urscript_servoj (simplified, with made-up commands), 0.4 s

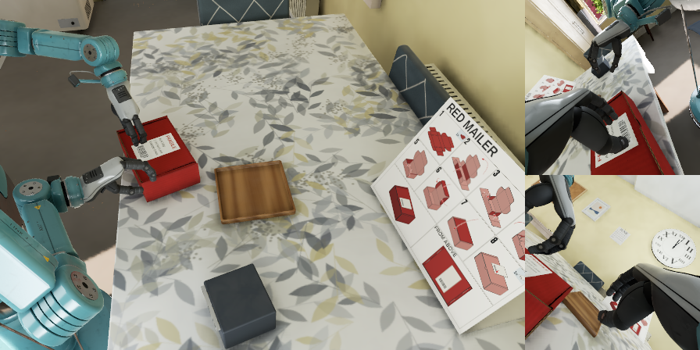R joints 26 43 -85 130 -58 -96 92, 389 -174 140, 69 -13 -71, 70 -13 71, 30, tips 15 24 124, 21 69 125, 4 70 125. L joints 63 26 -70 92 79 -62 -35, 449 11 123, 2 -1 -100, 1 100 0, 36, tips 16 -22 125, 21 -72 125, 4 -73 126. Torso joints 321. Base. Camera 197 -862 831, 43 55 -71, 78 -62 -1
right: servoj([0.4557, 0.7524, -1.4752, 2.2773, -1.0209, -1.6707, 1.6016])
right: rq_move(175)
right: set_thumb([0.015, 0.024, 0.124])
right: set_index([0.021, 0.069, 0.125])
right: set_middle([0.004, 0.070, 0.125])
left: servoj([1.0969, 0.4455, -1.2272, 1.6131, 1.3858, -1.0833, -0.6082])
left: rq_move(160)
left: set_thumb([0.016, -0.022, 0.125])
left: set_index([0.021, -0.072, 0.125])
left: set_middle([0.004, -0.073, 0.126])
set_torso([0.321])
set_base([0.000, 0.000, 0.0000])

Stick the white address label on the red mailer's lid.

left: servoj([1.0650, 0.7227, -1.1082, 1.8326, 1.2970, -1.0007, -0.3970])
left: rq_move(123)
left: set_thumb([0.015, -0.014, 0.125])
left: set_index([0.021, -0.079, 0.125])
left: set_middle([0.004, -0.079, 0.125])
